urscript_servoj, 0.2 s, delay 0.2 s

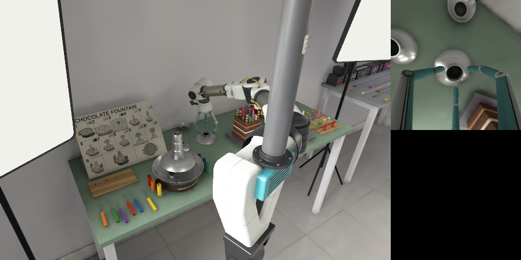R joints 87 49 -108 55 91 -71 117, 655 -586 56, 1 -14 -99, -33 -94 13, 69, tips 0 -41 200, 35 20 199, -36 21 199. Torso joints 391. Base. Camera -227 483 907, 57 -63 -52, -74 -67 1
servoj([1.5137, 0.8561, -1.8775, 0.9622, 1.5887, -1.2475, 2.0385])
rq_move(154)
set_thumb([0.000, -0.041, 0.200])
set_index([0.035, 0.020, 0.199])
set_middle([-0.036, 0.021, 0.199])
set_torso([0.391])
set_base([0.000, 0.000, 0.0000])

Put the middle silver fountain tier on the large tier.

servoj([1.4743, 0.8394, -1.8662, 0.9301, 1.5929, -1.2194, 2.0277])
rq_move(171)
set_thumb([0.000, -0.033, 0.200])
set_index([0.028, 0.016, 0.199])
set_middle([-0.029, 0.017, 0.199])
